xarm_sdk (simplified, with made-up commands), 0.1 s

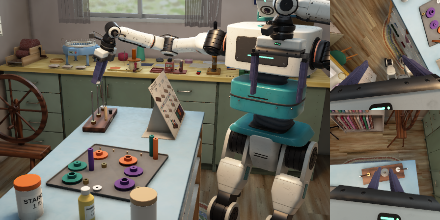R 238 -768 965, 9 -37 -93, -97 -24 0, 29. L 410 161 1101, 0 0 -100, 0 -100 0, 128. Base. Camera 1489 536 1419, -77 -55 -32, -59 81 1
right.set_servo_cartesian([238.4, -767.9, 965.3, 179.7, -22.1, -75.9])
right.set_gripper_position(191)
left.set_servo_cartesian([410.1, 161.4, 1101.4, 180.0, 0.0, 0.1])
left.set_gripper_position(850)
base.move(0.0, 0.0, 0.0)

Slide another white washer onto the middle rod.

right.set_servo_cartesian([238.5, -767.3, 950.8, 179.7, -22.0, -75.9])
right.set_gripper_position(1)
left.set_servo_cartesian([410.1, 161.4, 1101.3, 180.0, 0.0, 0.1])
